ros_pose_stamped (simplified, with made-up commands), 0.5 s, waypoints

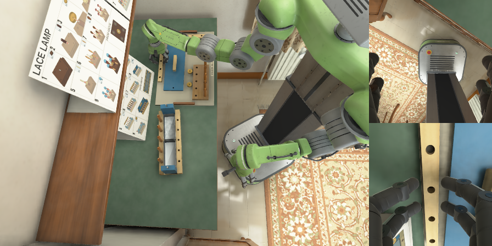R 412 -645 45, 0 0 -100, -88 48 0, 27, tips 18 -22 146, 18 21 147, -18 22 146, -18 -21 146. L 373 118 177, 0 0 -100, 0 -100 0, 126, tips 18 74 147, 18 -74 147, -18 -74 147, -18 74 147. Base. Camera 577 188 1213, -9 -33 -94, -88 46 -8
right_pose: {position: {x: 0.4121, y: -0.6454, z: 0.0445}, orientation: {x: 0.508, y: -0.861, z: -0.001, w: 0.001}}
right_gripper: {position: 0.0272}
right_thumb: {thumb_x: 0.0184, thumb_y: -0.0217, thumb_z: 0.1463}
right_index: {index_x: 0.0184, index_y: 0.0214, index_z: 0.1467}
right_middle: {middle_x: -0.0184, middle_y: 0.0216, middle_z: 0.1462}
right_ring: {ring_x: -0.0184, ring_y: -0.0213, ring_z: 0.1462}
left_pose: {position: {x: 0.3731, y: 0.1177, z: 0.1768}, orientation: {x: 1.000, y: 0.000, z: 0.000, w: 0.000}}
left_gripper: {position: 0.1261}
left_thumb: {thumb_x: 0.0184, thumb_y: 0.0740, thumb_z: 0.1466}
left_index: {index_x: 0.0184, index_y: -0.0741, index_z: 0.1465}
left_middle: {middle_x: -0.0184, middle_y: -0.0741, middle_z: 0.1465}
left_ring: {ring_x: -0.0184, ring_y: 0.0741, ring_z: 0.1465}
base: {forward: 0.0000, left: 0.0000, turn_left: 0.000}

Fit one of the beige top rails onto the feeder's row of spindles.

right_pose: {position: {x: 0.4208, y: -0.6512, z: 0.0274}, orientation: {x: 0.508, y: -0.862, z: 0.001, w: 0.000}}
right_gripper: {position: 0.0274}
right_index: {index_x: 0.0184, index_y: 0.0220, index_z: 0.1466}
right_middle: {middle_x: -0.0184, middle_y: 0.0218, middle_z: 0.1461}
right_ring: {ring_x: -0.0184, ring_y: -0.0206, ring_z: 0.1471}
left_pose: {position: {x: 0.3730, y: 0.1182, z: 0.1764}, orientation: {x: 1.000, y: 0.000, z: -0.001, w: 0.001}}
base: {forward: -0.0001, left: 0.0000, turn_left: 0.000}
